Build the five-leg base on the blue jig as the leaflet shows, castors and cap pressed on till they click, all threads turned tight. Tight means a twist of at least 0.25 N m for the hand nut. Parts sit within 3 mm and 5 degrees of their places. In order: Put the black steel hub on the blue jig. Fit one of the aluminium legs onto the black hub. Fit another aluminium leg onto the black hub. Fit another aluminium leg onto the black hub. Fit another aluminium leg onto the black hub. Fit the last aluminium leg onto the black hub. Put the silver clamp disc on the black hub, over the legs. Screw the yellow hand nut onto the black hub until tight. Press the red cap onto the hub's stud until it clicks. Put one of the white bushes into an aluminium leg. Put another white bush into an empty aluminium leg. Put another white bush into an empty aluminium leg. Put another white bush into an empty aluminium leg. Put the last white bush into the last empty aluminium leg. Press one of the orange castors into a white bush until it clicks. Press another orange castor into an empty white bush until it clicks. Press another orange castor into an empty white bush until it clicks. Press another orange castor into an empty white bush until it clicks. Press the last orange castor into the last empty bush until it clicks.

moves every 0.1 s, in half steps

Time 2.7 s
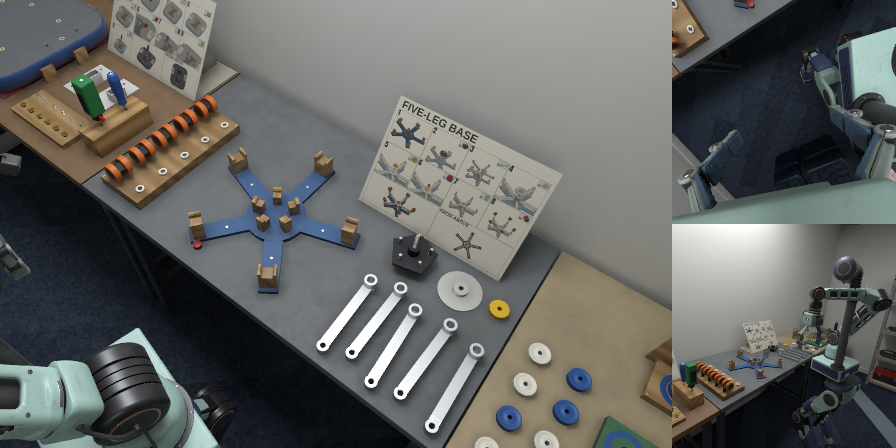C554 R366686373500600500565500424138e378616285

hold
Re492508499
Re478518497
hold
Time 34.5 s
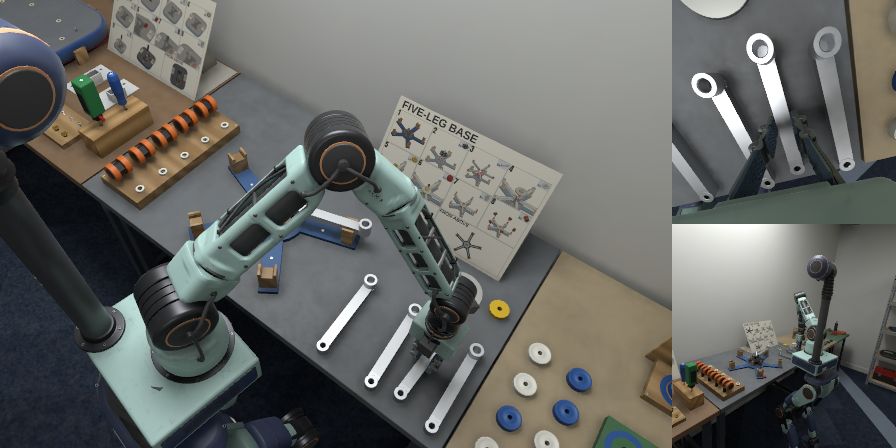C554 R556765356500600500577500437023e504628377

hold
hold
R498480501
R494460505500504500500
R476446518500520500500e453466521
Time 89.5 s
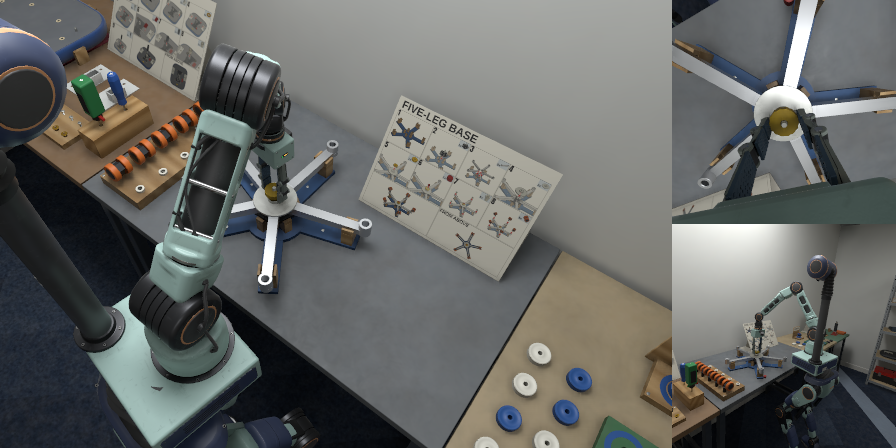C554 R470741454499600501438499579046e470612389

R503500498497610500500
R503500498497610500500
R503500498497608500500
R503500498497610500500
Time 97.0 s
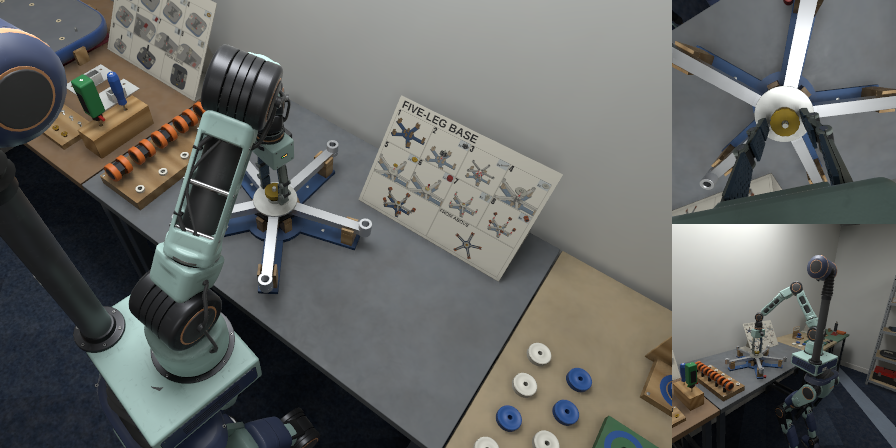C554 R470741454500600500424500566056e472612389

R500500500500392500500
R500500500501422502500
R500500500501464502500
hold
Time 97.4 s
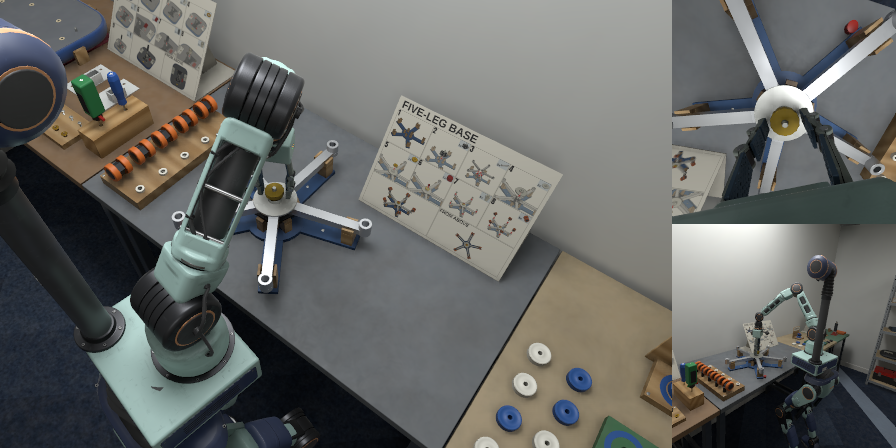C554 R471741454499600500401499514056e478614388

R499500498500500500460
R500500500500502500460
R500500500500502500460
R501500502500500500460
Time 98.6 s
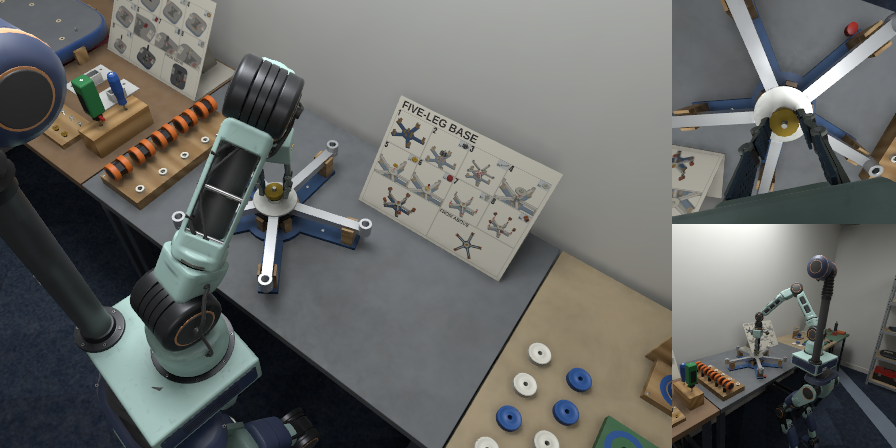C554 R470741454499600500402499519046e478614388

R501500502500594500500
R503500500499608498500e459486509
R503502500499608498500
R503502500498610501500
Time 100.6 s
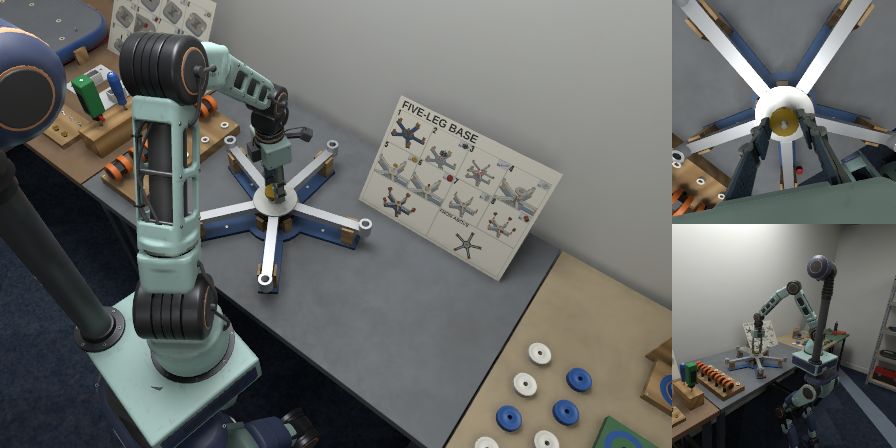C554 R470741455500600500538500408045e445611396

R500502497498610501500
R500502497498610501500
R500502497498610501500
R500502497498610501500
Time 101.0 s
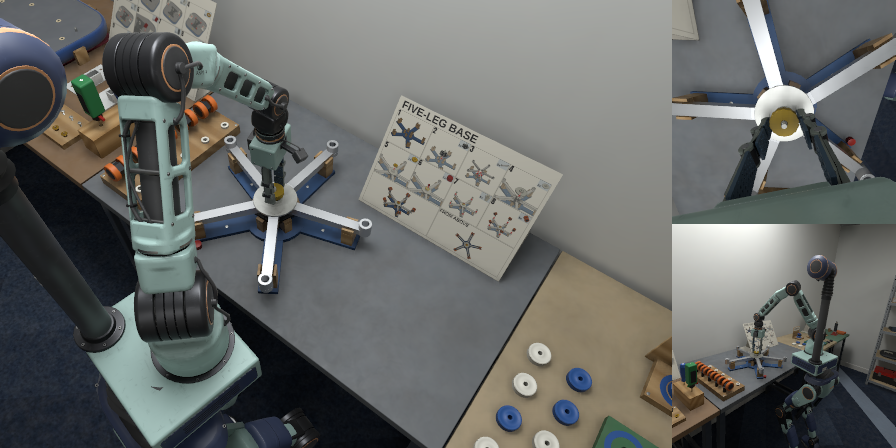C554 R470741454500600500457500410045e439612398

R500502497498610501500
R500502497498608501500
R502502499498608501500e458516514
R502502499498610501500
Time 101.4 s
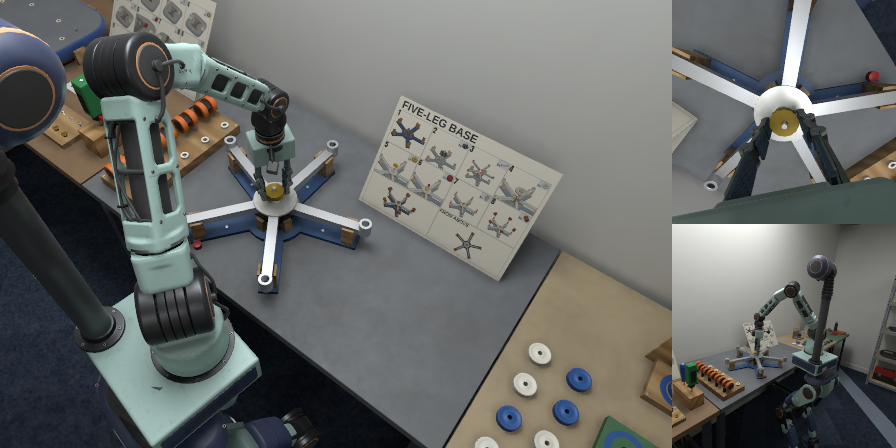C554 R470741454500600501404500471045e431614400

R502502499496606501500
R502502499497600502500
R503502500498586501500
R503502500498552501500
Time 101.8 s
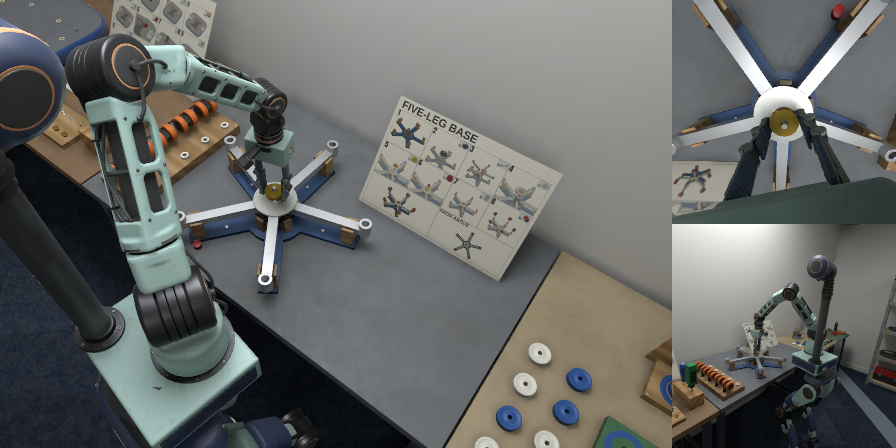C554 R470741454500600501407500538045e423618402

hold
hold
hold
R500500500500500500500
hold
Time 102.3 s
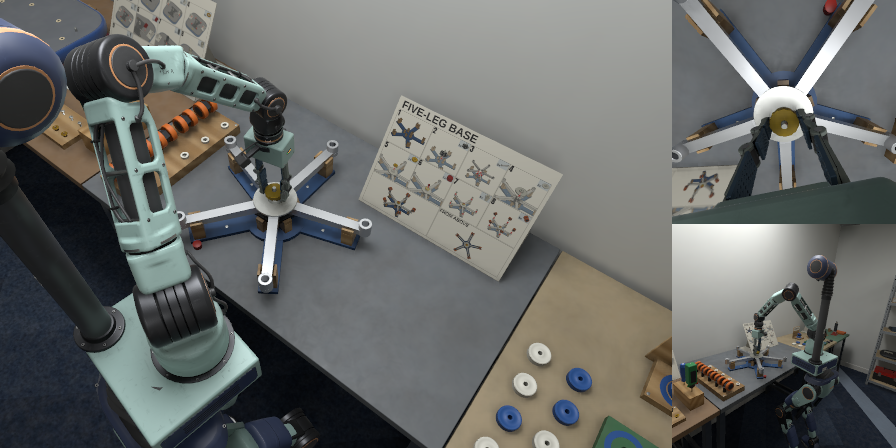C554 R470741454500600501409500542045e422618402

hold
hold
R500500500500500500510
hold
hold
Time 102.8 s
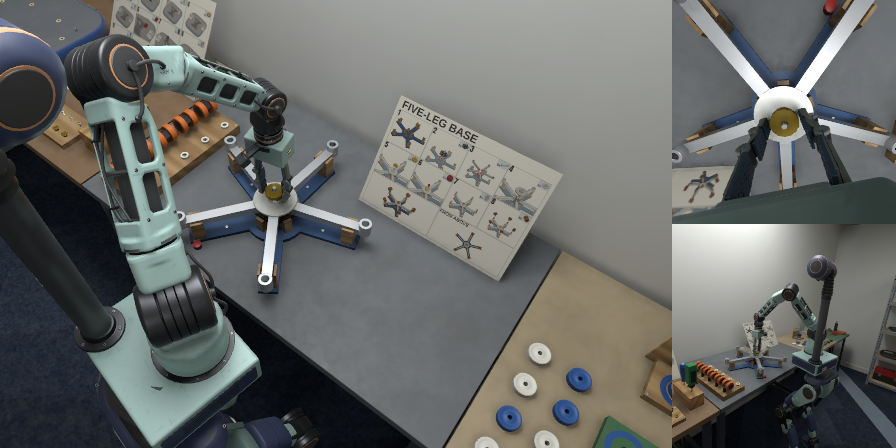C554 R470741454501600500409500542055e422618402

hold
R501500502498482501500
R503502500500440503500
R503502498501406502500
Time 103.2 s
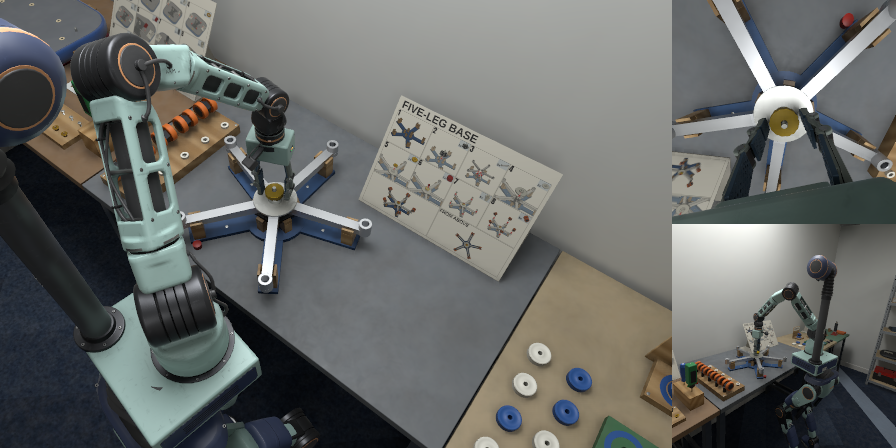C554 R470742454499600500401499513055e425617402

R503500498502392499500
R500498500500390500500
R498500501500392500500
R500500500500392500500
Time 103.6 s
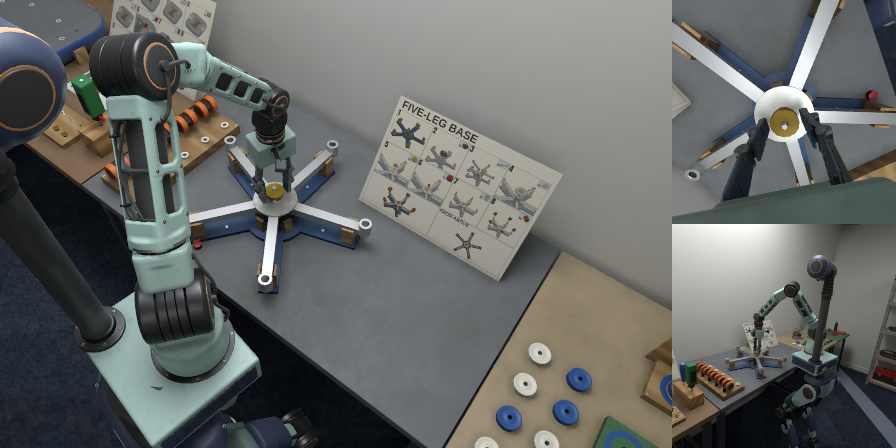C554 R471742454500600500417500444055e433614400

R499500498500394500500
R500498500503392500500
R500500500501392502500
R500500500500394500500
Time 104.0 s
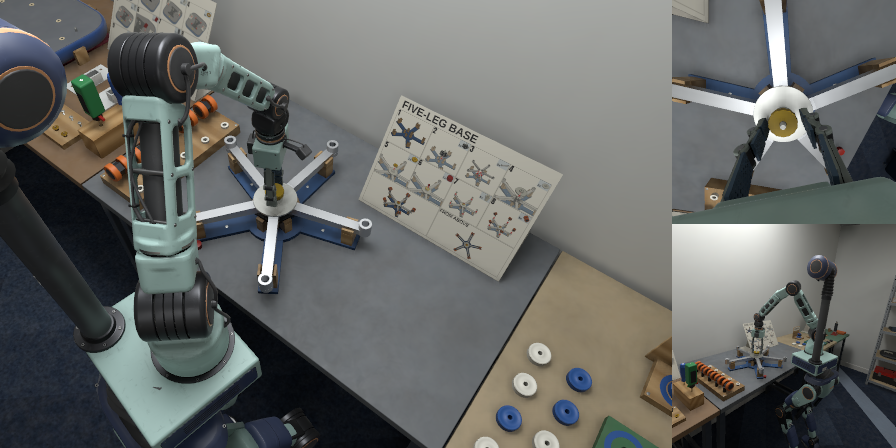C554 R471742454499600500495500400055e440612397

R501500502502394499500
R500500500500394500500
R500500500500392500500
R500500500501394502500e522496493
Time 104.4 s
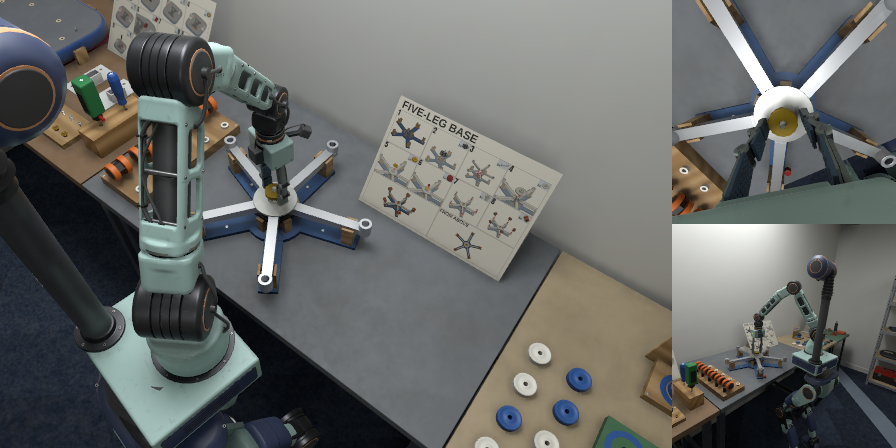C554 R471742454500600500561500421055e447611396

R500500500501392502500
R498500501502392499500
R500500500502394499500
R499500498500392500500
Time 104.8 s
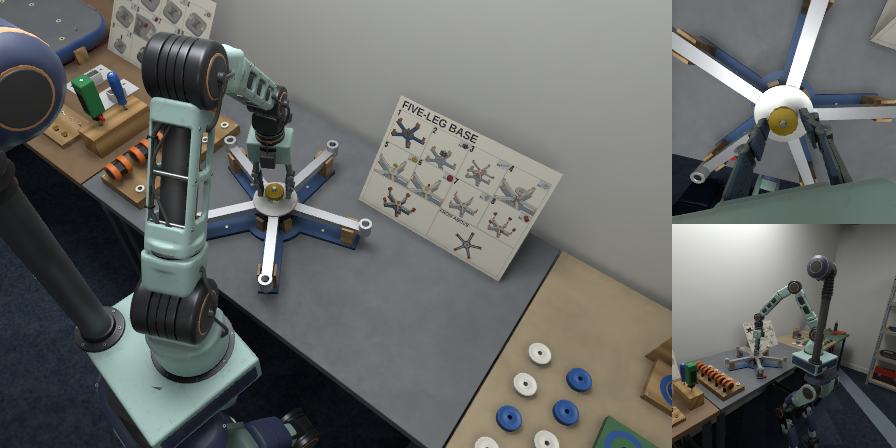C554 R470742454500600500600500491055e452610394

R500500500500392500500
R500500500500394500500
R500500500500392500500
R500500500502392499500
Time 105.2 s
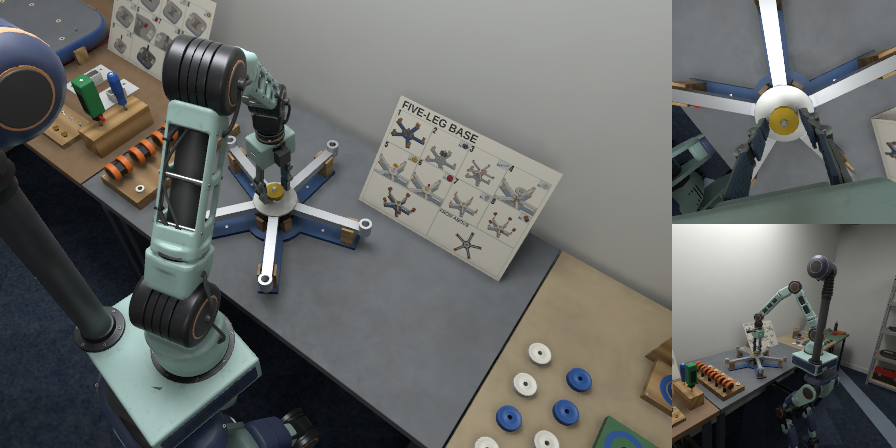C554 R470742454500600500567500574055e459610392

R500500500502392499500
R500500500500394500500
R500500500500394500500
R500500500501392502500
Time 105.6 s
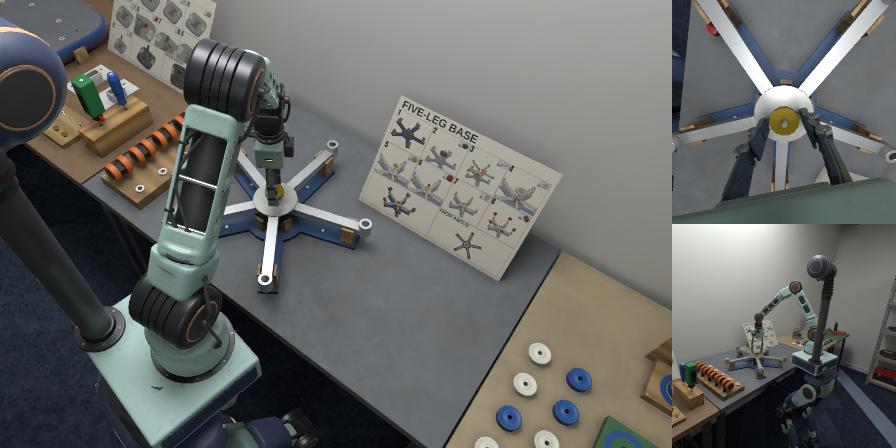C554 R470742454500600500492500600055e465611391

R500500500501394502500
R500500500500394500500e525506493
R500500500502394499500
R500500500502392499500
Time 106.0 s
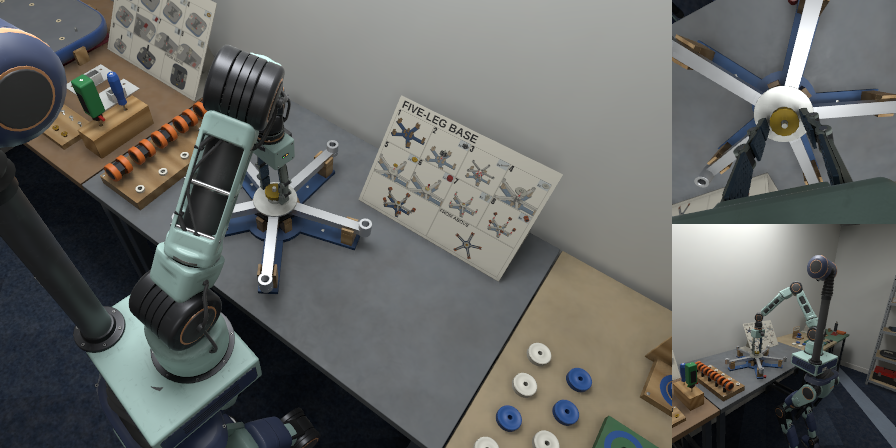C554 R470742454500600500428500570055e472612389

R502500499500392500500
R500500500500410500500
R500500500501452502500
hold
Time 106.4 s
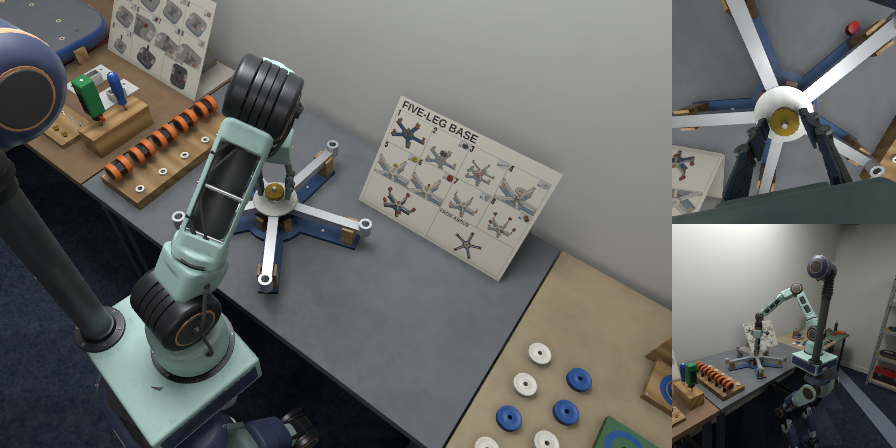C554 R471742454499600500401499514055e478614388

R500500500500500500500
R500500500500502500460
R500500500500502500460
R500500500500500500460
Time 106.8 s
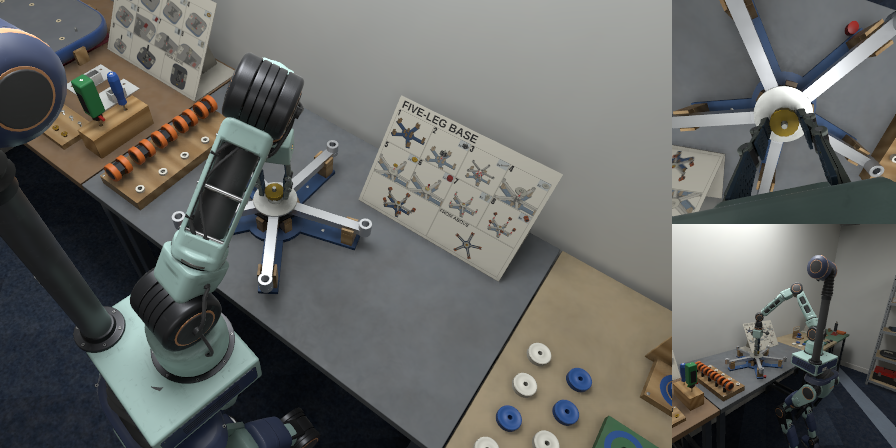C554 R470742454499600500401499514047e478614388

R503500500500500500490
R503500500500500500490
R503500500500500500490
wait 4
R503500500500546500500
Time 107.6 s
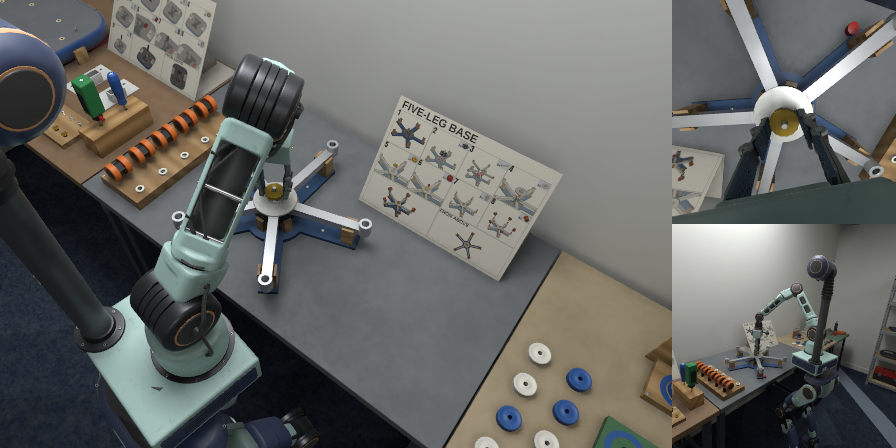C554 R470742454499600500402499518046e478614388

R503500500499594498500
R503500500497610500500
R503502500498610501500
R503502500499610498500
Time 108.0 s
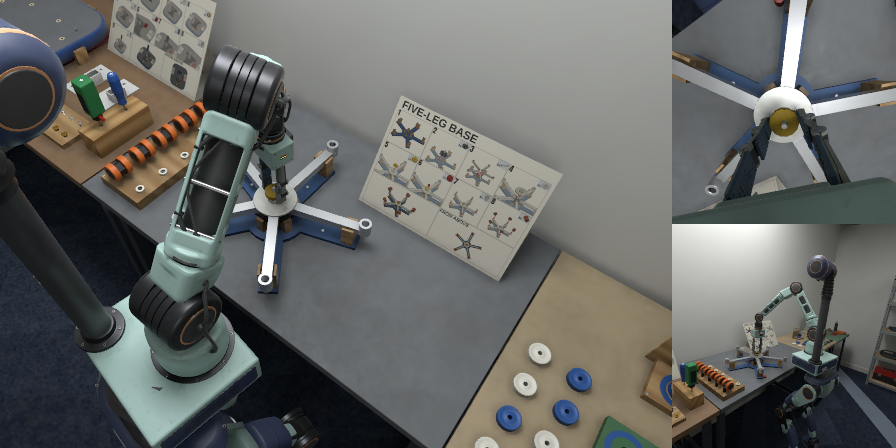C554 R470742454499600500446499584046e472612389

R504502499499610498500
R504502499499610498500e462492509
R504502499497612500500
R504502499497612500500
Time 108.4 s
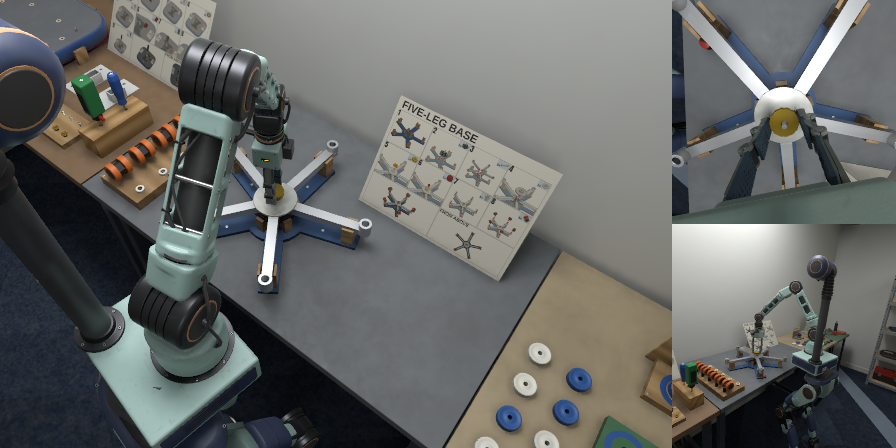C554 R470742455499600501516499599046e464611391

R505502496497610500500
R505502496496610501500
R505502496496610501500
R505502496496610501500
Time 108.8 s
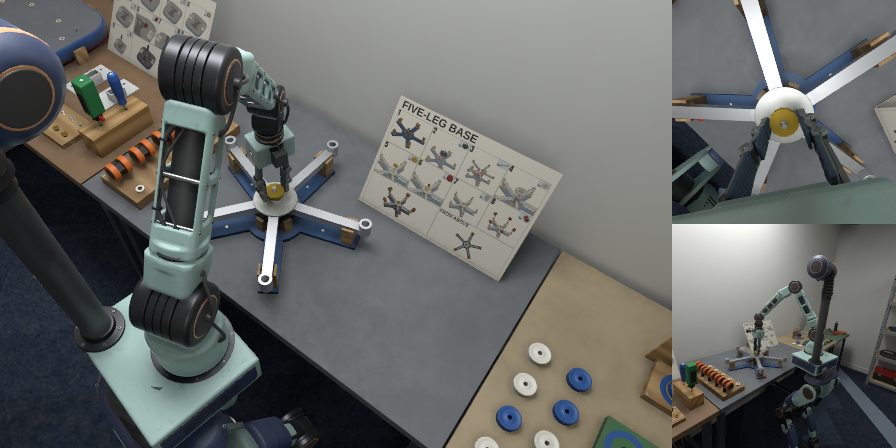C554 R470742455500600501589499546046e458610392

R504502495497610502500
R504502495497610502500
R504502495497612502500
R502502496498610504500e468504511
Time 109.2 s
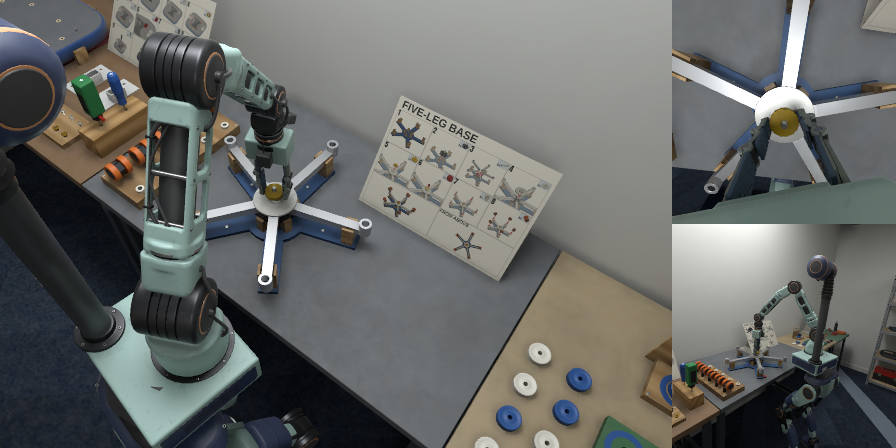C554 R470742455501600501594500466046e451610394

R502502496498610504500
R501502494498610504500
R501502494498610501500
R501502494498610501500
